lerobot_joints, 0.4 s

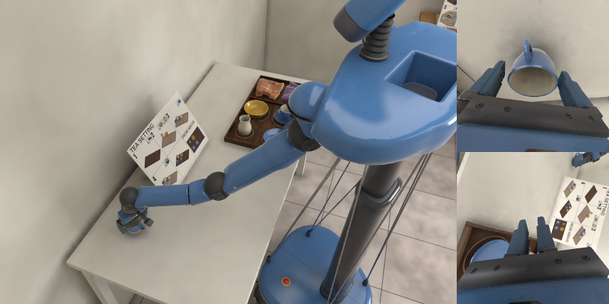R joints 12 -23 137 50 -95 26, 347 -97 175, 33 71 -62, 26 56 79, 19. L joints 41 42 44 11 -75 -47, 575 598 43, 26 -2 -97, 6 100 0, 94. Torso joints 701. Base. Camera -291 959 1306, 47 -51 -72, -75 -66 -2
{"right_j1.pos": 12.0, "right_j2.pos": -23.1, "right_j3.pos": 137.2, "right_j4.pos": 50.4, "right_j5.pos": -95.2, "right_j6.pos": 26.5, "right_grip.pos": 20, "left_j1.pos": 41.4, "left_j2.pos": 41.8, "left_j3.pos": 44.1, "left_j4.pos": 10.9, "left_j5.pos": -75.3, "left_j6.pos": -46.7, "left_grip.pos": 100, "t1.pos": 700.8, "forward.pos": 0.0, "left.pos": 0.0, "turn_left.pos": 0.0}

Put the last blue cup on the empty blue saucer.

{"right_j1.pos": 11.9, "right_j2.pos": -23.1, "right_j3.pos": 137.2, "right_j4.pos": 50.4, "right_j5.pos": -95.1, "right_j6.pos": 26.6, "right_grip.pos": 20, "left_j1.pos": 41.5, "left_j2.pos": 41.8, "left_j3.pos": 43.9, "left_j4.pos": 10.9, "left_j5.pos": -75.2, "left_j6.pos": -46.8, "left_grip.pos": 37, "t1.pos": 700.7, "forward.pos": 0.0, "left.pos": 0.0, "turn_left.pos": 0.0}
